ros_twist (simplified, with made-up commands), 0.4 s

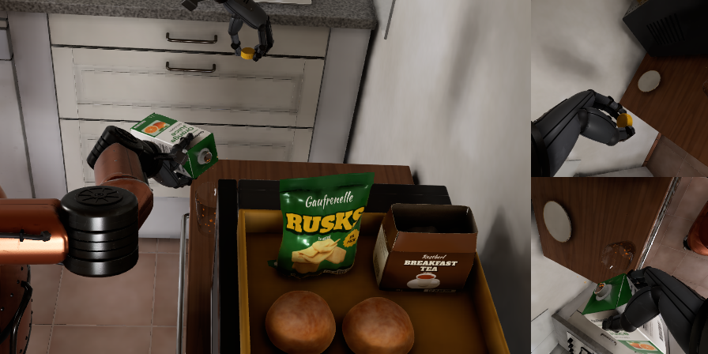R 470 236 1053, 59 81 -6, 5 -11 -99, 58, tips 3 5 103, 18 74 105, 4 77 106, -10 80 102. L 566 390 1181, 1 -1 -100, -95 30 -1, 21, tips 13 -23 104, 17 -57 105, 4 -56 105, -11 -52 102. Camera 463 -847 2019, 10 73 -68, 99 -5 9

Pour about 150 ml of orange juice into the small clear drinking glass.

right_twist: {linear: {x: 0.000, y: 0.000, z: 0.000}, angular: {x: 0.00, y: 0.00, z: 0.00}}
right_gripper: {position: 0.043}
right_thumb: {thumb_x: 0.000, thumb_y: 0.000, thumb_z: 0.000}
right_index: {index_x: 0.000, index_y: 0.000, index_z: 0.000}
right_middle: {middle_x: 0.000, middle_y: 0.000, middle_z: 0.000}
right_ring: {ring_x: 0.000, ring_y: 0.000, ring_z: 0.000}
left_twist: {linear: {x: 0.000, y: 0.000, z: 0.000}, angular: {x: 0.00, y: 0.00, z: 0.00}}
left_gripper: {position: 0.006}
left_thumb: {thumb_x: 0.000, thumb_y: 0.000, thumb_z: 0.000}
left_index: {index_x: 0.000, index_y: 0.000, index_z: 0.000}
left_middle: {middle_x: 0.000, middle_y: 0.000, middle_z: 0.000}
left_ring: {ring_x: 0.000, ring_y: 0.000, ring_z: 0.000}
